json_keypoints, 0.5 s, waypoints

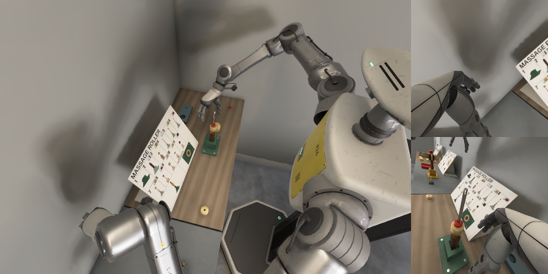R 549 -279 178, -20 17 -97, 64 77 0, 84, tips 10 0 134, 25 102 136, 7 99 135, -11 43 71. L 582 398 340, 0 0 -100, -100 0 0, 104, tips 9 10 133, 25 -112 135, 7 -113 135, -11 -113 131. Base. Camera 302 432 982, 21 -56 -80, -91 -40 4
{"right": {"points": [573.4, -298.8, 293.3, 516.3, -318.9, 177.4, 582.5, -238.5, 177.6], "thumb": [10.3, 0.0, 133.7], "index": [25.1, 101.8, 136.2], "middle": [6.7, 98.9, 135.3], "ring": [-10.6, 43.2, 71.2]}, "left": {"points": [582.6, 398.3, 460.0, 520.4, 398.1, 340.1, 644.1, 398.1, 339.8], "thumb": [8.8, 9.9, 133.1], "index": [24.9, -112.5, 134.8], "middle": [6.5, -112.6, 135.3], "ring": [-11.3, -113.2, 131.3]}, "base": [0.0, 0.0, 0.000]}

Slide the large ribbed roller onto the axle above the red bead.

{"right": {"points": [541.9, -344.2, 216.6, 511.5, -373.9, 96.5, 566.3, -308.2, 96.9], "thumb": [12.3, 10.1, 133.8], "index": [25.2, 91.6, 135.3], "middle": [6.8, 91.4, 135.3], "ring": [-10.6, 43.2, 71.3]}, "left": {"points": [582.3, 397.4, 460.3, 520.2, 397.4, 340.4, 643.9, 397.4, 340.2]}, "base": [0.0, 0.1, 0.000]}
